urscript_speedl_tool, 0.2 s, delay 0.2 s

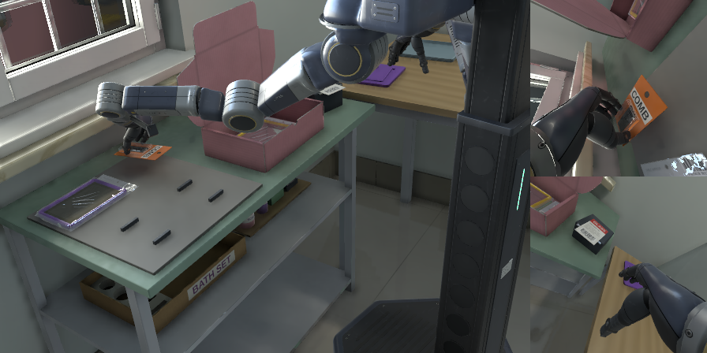R 376 606 1620, 1 100 0, -69 1 72, 96, tips 15 -12 123, 21 106 124, 4 106 125, -13 107 122, -28 104 102. L -392 670 1347, -38 89 25, -47 5 -88, 42, tips 16 -18 125, 21 -77 126, 4 -74 125, -12 -70 121, -28 -72 109. Base. Camera 747, -4 51 86, 100 7 0

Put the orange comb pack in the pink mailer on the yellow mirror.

speedl(in_tool([-0.009, -0.009, 0.001, -0.01, 0.01, 0.00]), a=5) # right
rq_move(0) # right
set_thumb([0.000, 0.000, 0.000]) # right
set_index([0.000, 0.000, 0.000]) # right
set_middle([0.000, 0.000, 0.000]) # right
set_ring([0.000, 0.000, 0.000]) # right
set_little([0.000, 0.000, 0.000]) # right
speedl(in_tool([0.006, -0.006, -0.014, -0.01, -0.01, 0.00]), a=5) # left
rq_move(182) # left
set_thumb([0.000, 0.000, 0.000]) # left
set_index([0.000, 0.000, 0.000]) # left
set_middle([0.000, 0.000, 0.000]) # left
set_ring([0.000, 0.000, 0.000]) # left
set_little([0.000, 0.000, 0.000]) # left
set_base([-0.138, -0.206, 0.35])
